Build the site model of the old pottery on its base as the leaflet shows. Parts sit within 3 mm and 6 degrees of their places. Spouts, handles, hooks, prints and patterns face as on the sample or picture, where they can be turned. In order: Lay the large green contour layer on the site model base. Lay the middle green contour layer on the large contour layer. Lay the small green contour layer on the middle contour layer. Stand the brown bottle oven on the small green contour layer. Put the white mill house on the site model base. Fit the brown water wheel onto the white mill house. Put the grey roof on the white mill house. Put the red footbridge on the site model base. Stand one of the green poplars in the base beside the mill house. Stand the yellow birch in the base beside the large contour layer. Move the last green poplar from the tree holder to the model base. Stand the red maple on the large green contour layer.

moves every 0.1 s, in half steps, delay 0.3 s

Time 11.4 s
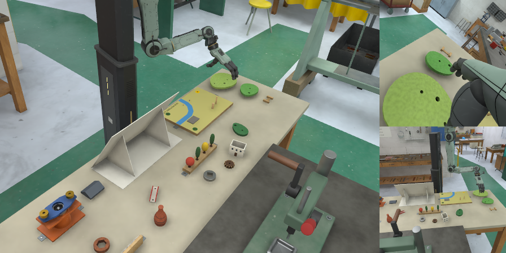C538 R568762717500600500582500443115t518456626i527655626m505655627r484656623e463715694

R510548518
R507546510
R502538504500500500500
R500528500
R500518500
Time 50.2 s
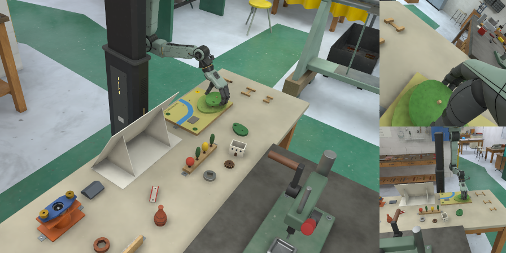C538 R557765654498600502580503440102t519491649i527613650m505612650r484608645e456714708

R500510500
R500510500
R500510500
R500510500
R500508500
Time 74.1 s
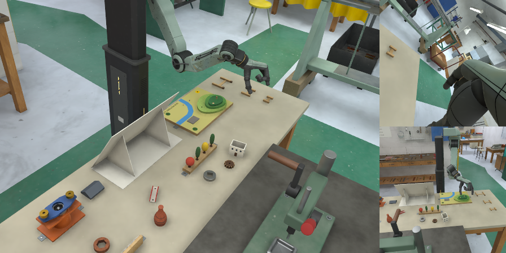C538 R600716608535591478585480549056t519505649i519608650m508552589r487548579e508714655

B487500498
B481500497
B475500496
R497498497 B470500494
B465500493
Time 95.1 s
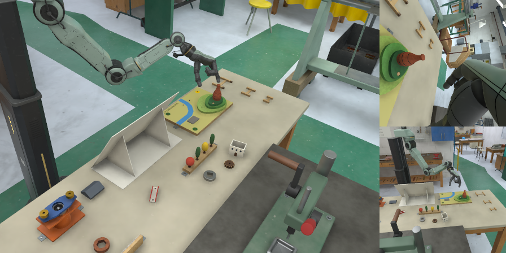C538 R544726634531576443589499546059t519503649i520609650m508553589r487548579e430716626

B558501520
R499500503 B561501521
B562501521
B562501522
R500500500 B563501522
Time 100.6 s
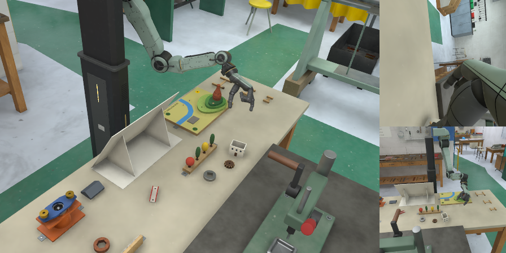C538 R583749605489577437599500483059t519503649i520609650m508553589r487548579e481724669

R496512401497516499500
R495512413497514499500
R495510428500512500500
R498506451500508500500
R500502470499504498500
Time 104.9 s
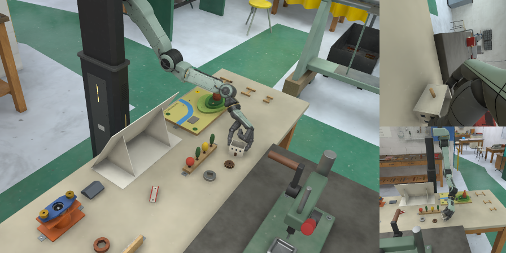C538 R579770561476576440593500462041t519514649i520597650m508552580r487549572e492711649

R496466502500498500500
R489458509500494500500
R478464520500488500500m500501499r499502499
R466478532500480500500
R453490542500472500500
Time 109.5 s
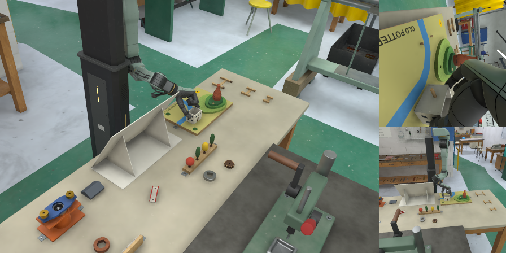C538 R525765616553575462558500581042t517514648i519597650m508554575r486552567e437737683

R499500498
R501502497
hold
hold
hold
hold
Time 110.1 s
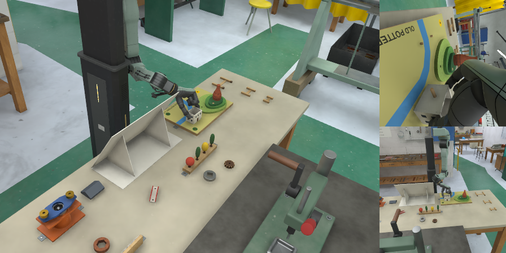C538 R525765616553575462558500581042t519514649i519597650m508554575r486552567e437737682

R502502499
hold
R502504499
R502508499
R502512499
R502514499
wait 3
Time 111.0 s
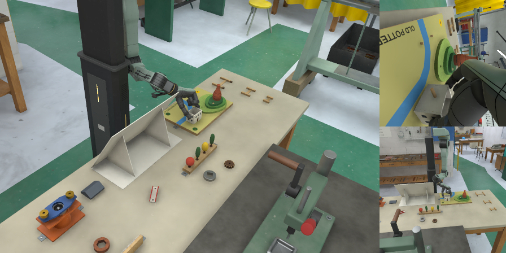C538 R525766616553575462558500581042t518514648i519597650m508554575r486552567e437737683

R501500497
R501494497t507521498i502478497
R501494497
R499496498
Rt502522497
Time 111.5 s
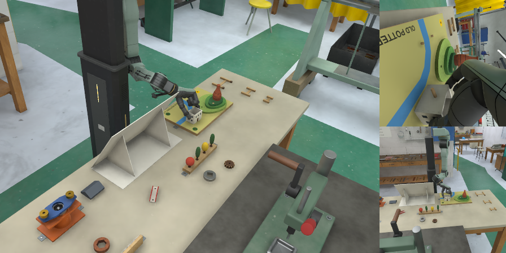C538 R525765616553576462558500581042t520514649i519597650m508554575r486552567e437737682

hold
R500498500502500499500
R499498498
R499498498503498497500
R500502500505498496500
R499504498503498497500
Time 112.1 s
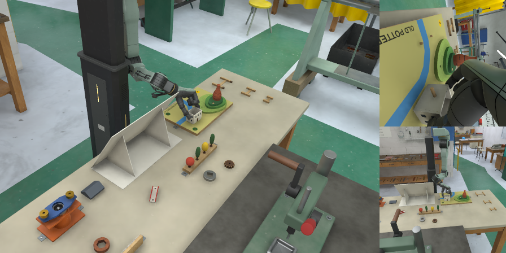C538 R525765615554576463558499582042t521514649i519597650m508554575r486552567e437737681

R499506498t500522498
R500510500
R500512500
R500514500
R502500499
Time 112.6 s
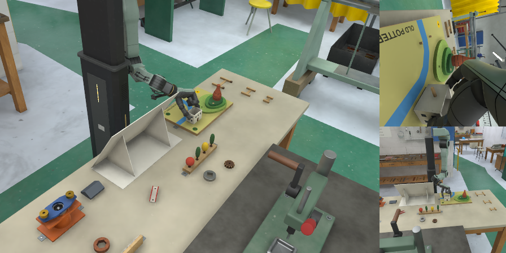C538 R525765615556575465556496582042t520514649i519597650m508554575r486552567e438737681

hold
hold
hold
hold
hold
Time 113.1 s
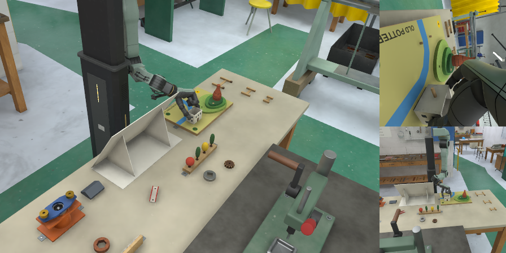C538 R525765615556575465557496582042t519514649i519597650m508554575r486552567e438737681

R500500500
R498500501
R496500502
R496504502
R498508501
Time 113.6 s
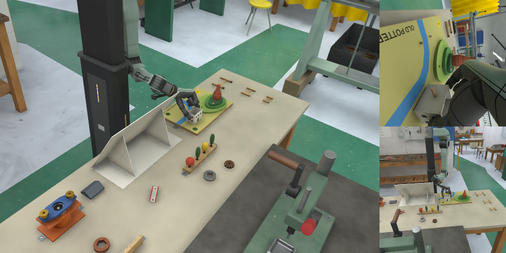C538 R525765615556575465556496582042t519514649i519597650m508554575r486552567e438737681

R500512500
R500512500
R502500499
R501498497
hold
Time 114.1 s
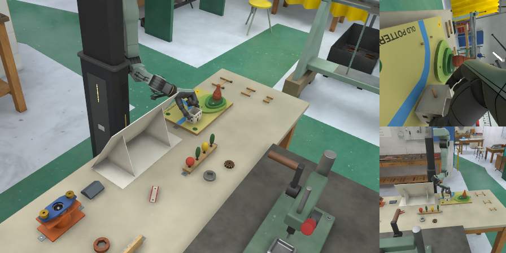C538 R524766615556575465556496582042t517514649i519597650m508554575r486552567e437737682

hold
hold
hold
R500494500
R500488500
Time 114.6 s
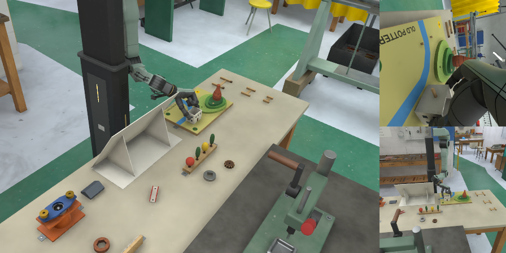C538 R525765615556575465556496582042t518514649i519597650m508554575r486552567e437737681

R500490500
hold
R500498500
hold
hold
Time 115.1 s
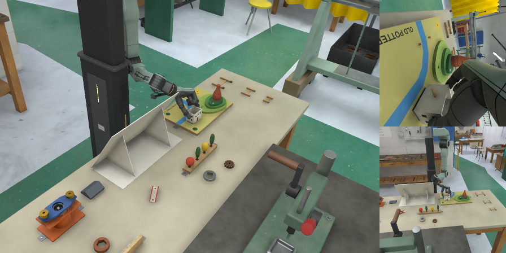C538 R524764615556575465556496582042t520514649i519597650m508554575r486552567e437737681

R501504497
R501508497499498498500
R500510500
R498510501
R498510501
R500512500
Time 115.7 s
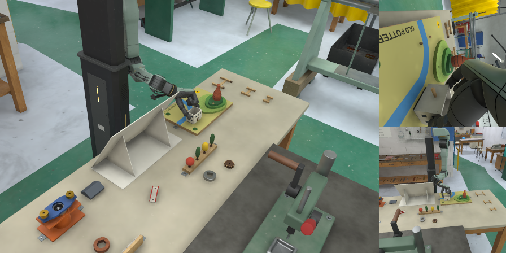C538 R525765615557574466556496583042t520514649i519597650m508554575r486552567e438737681

R500500500500500500500
hold
hold
hold
Rt501522497i503478497
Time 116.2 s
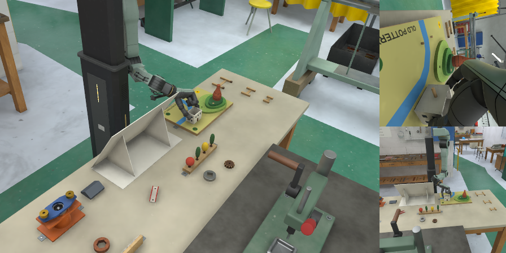C538 R525765615558574465556496583042t519514649i519597650m508554575r486552567e437737681

hold
hold
R497498499503500497500
R493494499503500492500
R490496498502500490500
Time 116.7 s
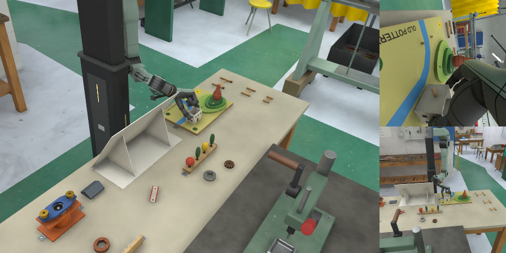C538 R525765615557574465556496583042t519514649i519597650m508554575r486552567e437737681

R490500498500500491500
R496502500499500494500
R498504501500500496500
R502504499
R504502500
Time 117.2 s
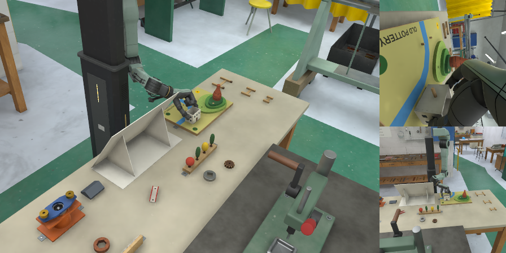C538 R523765615563570466555490583042t519514649i519597650m508554575r486552567e436737683

R507502501500500504500
R507504501500500509500
R506504499498500512500
R504504498500500511500
R502504499501500508500
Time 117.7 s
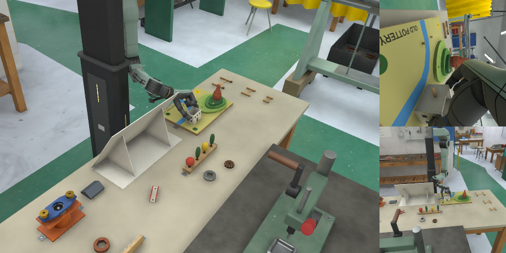C538 R524766615561572466556492583042t519514649i519597650m508554575r486552567e437737682

hold
hold
Rt501516498i502483498
Rt501505500i501494500
Rt500499500i500501500
hold
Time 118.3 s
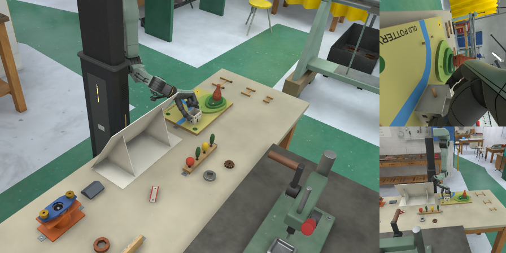C538 R524766615557575466556495583044t519513649i519598650m508554575r486552567e438737681

Ri500501500
Rt500499500
Rt500497500i500502500
Rt500493500i500506500m500499504r500498504
Rt501493500i501508500m500498508r500499506
Rt501496500m500499510r501499506
Ri500502500m500500507r501499506
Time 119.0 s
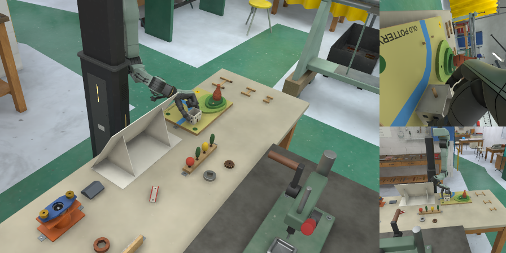C538 R524767615557575466556495583050t519509649i519602650m508554576r486552568e438737681

Rm500500506r500499505
Rr500498505
hold
Rr500499502
hold
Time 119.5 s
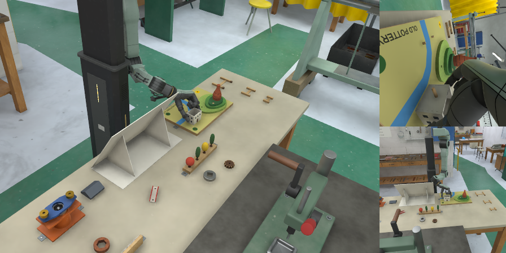C538 R524767615557575466556495583056t519505649i519607650m508552589r486549578e438737681

R498498501
R497488503
R499474503498502501500
R511464495497508499500
R528460484497516499500
R547458468496522500500
R563458455494528501500
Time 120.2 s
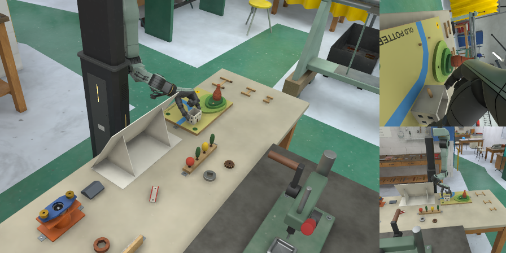C538 R525762615556575464558496581056t519505649i519607650m508552589r486548580e438737681

R568460440494532501500
R565464430494534502500
R563468425494536502500
R561472419494536502500
R557478416494536502500
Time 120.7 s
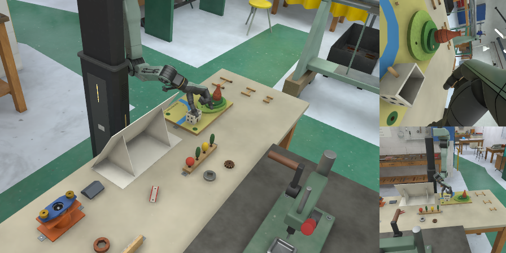C538 R540751600542574447578500563056t519505649i519607650m508552589r486548580e446735672

R556484414494536502500
R553492411494534502500
R552498410494534502500
R550508410494536502500
R548518414494536501500
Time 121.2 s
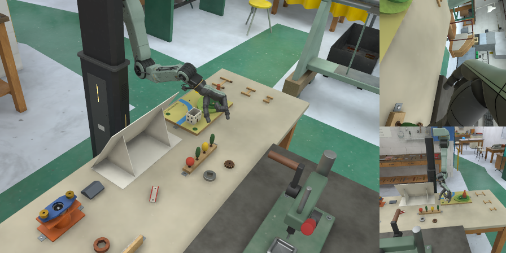C538 R555746576520573434594505533056t519505649i519607650m508552589r486548580e461729659

R539534420495534498500
R532548429498532494500
R524556444499528492500
R514558457500522491500
R506548473501514493500
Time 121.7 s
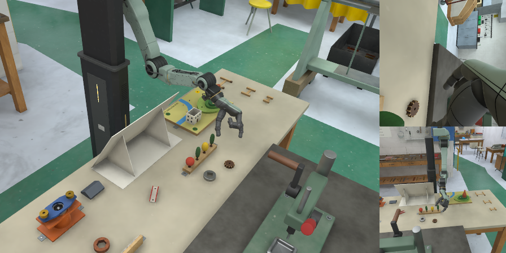C538 R566753553497571429600505501056t519505649i519607650m508552589r486548580e476720648

R502532484500508496500
R500516491499504498500
hold
hold
hold
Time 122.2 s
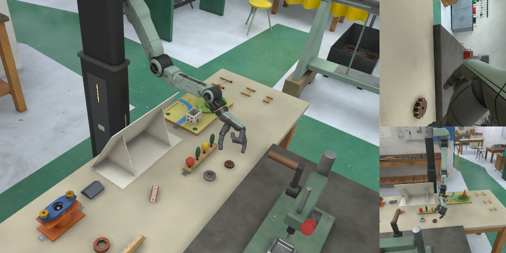C538 R569763546491571431599500488056t519505649i519607650m508552589r486548580e480716644

hold
hold
R497502499
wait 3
R501502497500506500500t500504500i500497500
R502508495500512500500t500505500i500495500
R504514489500518500500t500505500i500495500
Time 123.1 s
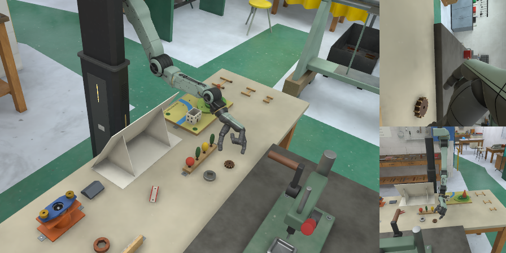C538 R568763546491571431599500488056t519505649i519607650m508552589r486548580e480716644

R505518487498526501500t500505500i500495500
R506520484497528499500t500501500i501499500
R504526483497528499500t500506500i501494500m500500499r500500499
R501534482498520501500t500501500i500498500m500500501r500500501
R497538484500512500500t500503500i500497500r501500500
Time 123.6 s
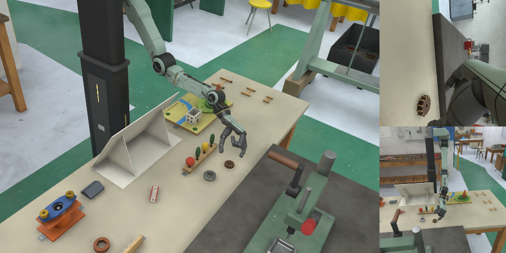C538 R569767543480571433596500471046t520511649i519601650m508552589r486548580e487711642

R494534485t500499500i500501500r500500501
R495526489t499500500i500501500
R498514494500500500500
hold
hold
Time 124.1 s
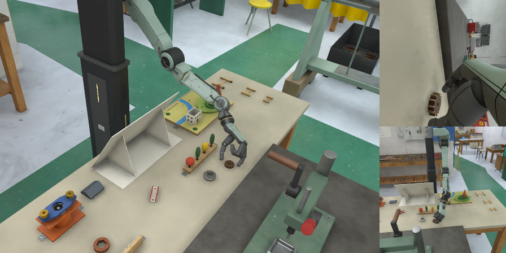C538 R568776539471571436591500458042t520514649i520598650m508552590r487548580e494700636

Rt501500500
R500500500
hold
Rt501504500i500496500
Rt501507500i500493500
Rt501510500i500490500
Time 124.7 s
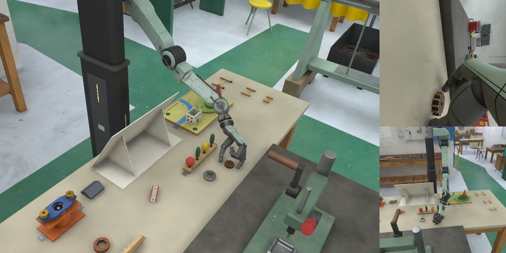C538 R568777538471571436591500458042t519514649i520598650m508552590r486548580e495699635

Rt501512500i500490500
Rt500511500i500489500
Rt501510500i501489500
Rt501503499i501494499m500500499r500500499
Rt502510498i502488497m500500496r500500496
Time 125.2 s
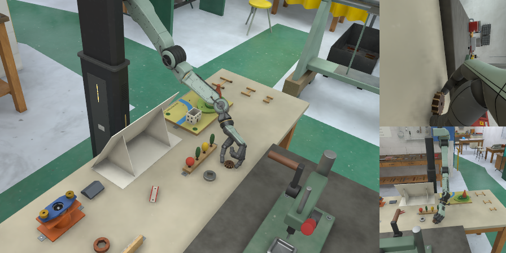C538 R568777538471571436591500458027t519524649i520587650m508552590r486548580e495699635

Rt501509498i501491497
Rt501508498i501493498m500500496r500500496
Rt501510498i501491498m500500496r500500497
Rt501512498i501489498m500500496r500500497
Rt502514498i502487498m500500496r500501497
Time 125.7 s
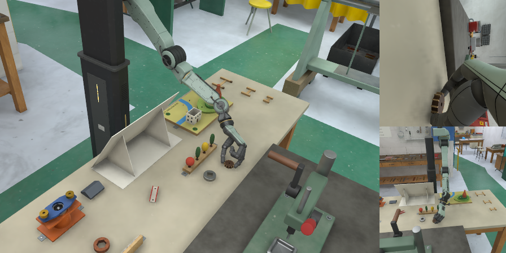C538 R568777538471571436591500458026t519524649i520586650m508552586r486548576e495699635

Rt502516497i502485497m500500496r500501497
Rt502518496i502483496m500500496r500501497
R500492500m500500496r500501497
R500480500t502519497i503481496m500501497r500501497
R498466505499502498500r500501498
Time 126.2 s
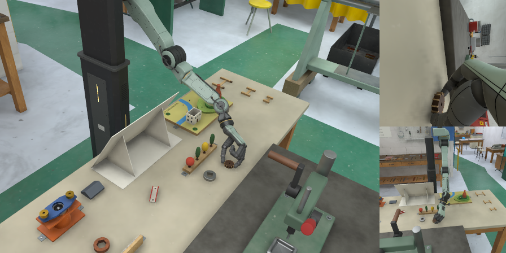C538 R568777538471571436591500458025t519525648i520585650m508552579r486549571e495699635

R497456512502506495500
R496456526504510489500
R494468537506516484500
R492478547507520482500
R491478554509522476500
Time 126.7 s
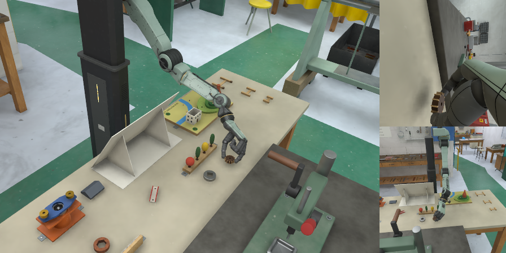C538 R567768541472573438589496455025t519525649i520585650m508553576r486551568e490707641

R488480558511524476500
R485480555511526476500
R484480553511526476500
R483482551510526474500
R480482550510526474500
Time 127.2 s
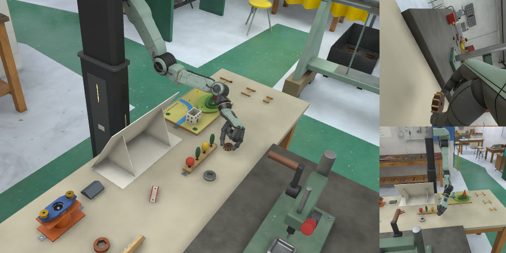C538 R565762556478584451575483436025t519525649i520585650m508553576r486551568e482718652

R480482550511524476500
R478482549511524476500
R477482547511524476500
R477482547510524474500
R475482548510524474500
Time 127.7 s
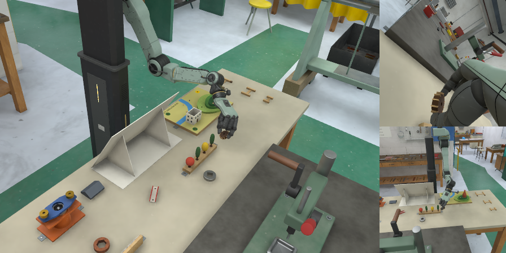C538 R560758571490593464553474419025t519525649i520585650m508553576r486551568e474725661

R471484548513524475500
R471484548513524475500
R469484549510524474500
R464484548510524474500
R459484551513524475500
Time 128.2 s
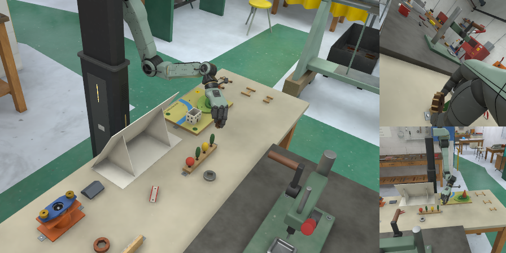C538 R553753585508596475527473407025t519525649i520585650m508553576r486551568e465730668

R454484550513524475500
R452486549510524474500
R446486552510524474500
R442486552512524473500
R439490551513524475500
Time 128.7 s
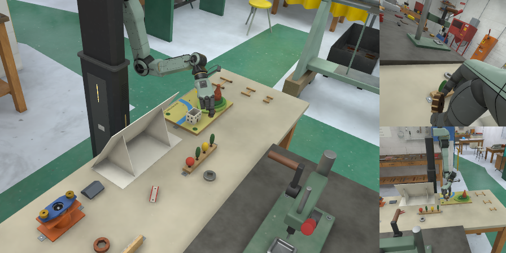C538 R543748599528594480499480402025t519525649i520585650m508553576r486551568e452735677

R440496548511524476500
R443502544511524476500
R446510541512524473500
R448520536512526473500
R453528532511526476500
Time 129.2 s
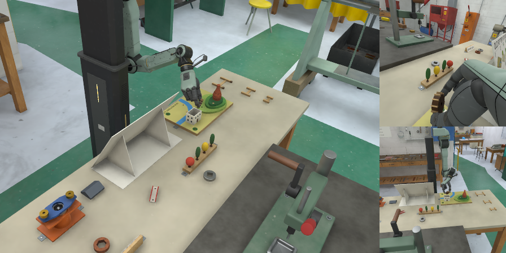C538 R527745613547587482474494404025t519525649i520585650m508553576r486551568e434737687

R457536527511524476500
R462544523513524475500
R463550520514522477500
R469554518511520480500
R473560514508518483500
